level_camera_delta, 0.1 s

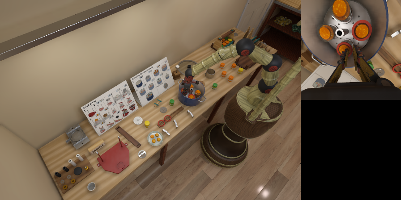R 315 1334 1031, 1 99 12, -10 12 -99, 16. Base. Camera 1435, 0 82 57, 100 0 0

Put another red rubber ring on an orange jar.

R499493499500500500500 B500500500
